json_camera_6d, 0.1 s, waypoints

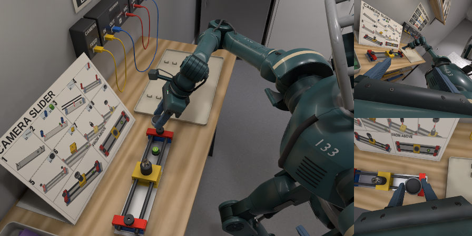R -57 2 918, -49 63 60, -8 -72 69, 43. L 148 215 470, -33 -58 75, 84 -54 -5, 110. Base. Camera 792, 0 -70 -71
{"right": {"position": [-0.057, 0.002, 0.918], "rotation": [-0.867, -0.291, -0.405, -0.083, -0.716, 0.693], "gripper": 0.043}, "left": {"position": [0.148, 0.215, 0.470], "rotation": [-0.434, -0.610, -0.664, 0.840, -0.541, -0.052], "gripper": 0.110}, "base": [0.000, 0.000, 0.000]}

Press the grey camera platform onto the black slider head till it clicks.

{"right": {"position": [-0.062, 0.057, 0.865], "rotation": [-0.871, -0.283, -0.402, -0.086, -0.717, 0.692], "gripper": 0.033}, "left": {"position": [0.148, 0.215, 0.470], "rotation": [-0.433, -0.610, -0.664, 0.840, -0.540, -0.052], "gripper": 0.110}, "base": [0.000, 0.000, 0.000]}
